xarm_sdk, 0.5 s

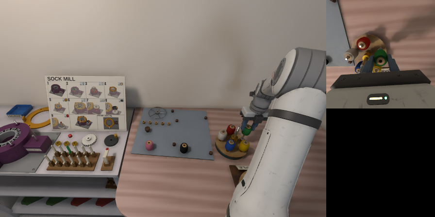R 553 -251 133, 0 0 -100, 1 -100 0, 39. Base. Camera 8 152 721, 76 2 -65, 3 -100 0
arm.set_servo_cartesian([552.7, -250.9, 132.8, 180.0, 0.0, 0.4])
arm.set_gripper_position(299)
base.move(0.0, 0.0, 0.0)

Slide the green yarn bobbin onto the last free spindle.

arm.set_servo_cartesian([552.3, -250.2, 90.8, 180.0, 0.0, 0.3])
arm.set_gripper_position(284)
